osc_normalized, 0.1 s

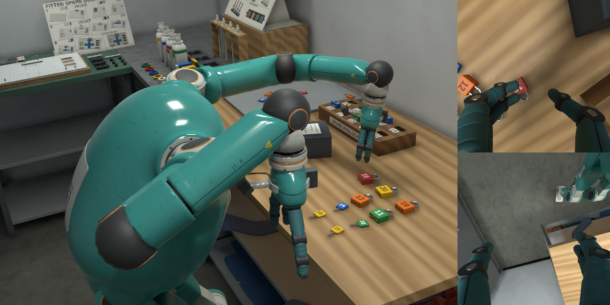R 202 -464 254, 0 0 -100, 0 100 0, 126, tips 0 -75 146, 12 74 147, -12 74 147. L 565 140 75, -12 7 -99, 47 88 0, 45, tips 0 32 145, 12 -31 146, -12 -30 146. Base. Camera 25 -1228 818, 10 89 -45, 99 -15 -8

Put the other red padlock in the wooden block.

[0.000, 0.000, 0.000, 0.000, 0.000, 0.000, -1.00, 0.000, 0.000, 0.000, 0.000, 0.000, 0.000, 0.000, 0.000, 0.000, -0.040, -0.060, -0.042, -0.015, 0.039, 0.128, 0.29, 0.000, 0.000, 0.000, 0.000, 0.000, 0.000, 0.000, 0.000, 0.000, 0.000, 0.000, 0.000]
